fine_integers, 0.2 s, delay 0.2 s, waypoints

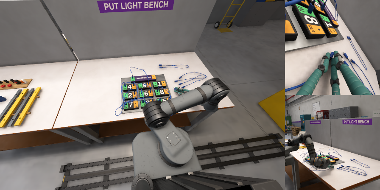R 512 -218 12, 82 36 -44, 41 17 90, 18. Base. Head -8 55. Camera 11 158 714, 57 -8 -82, -14 -99 0
51221,-21760,1234,12466,18917,11839,1750,0,0,0,-1396,9601

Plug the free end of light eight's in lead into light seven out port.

51251,-21579,1085,12528,18843,11966,633,-3,-47,0,-1425,9597
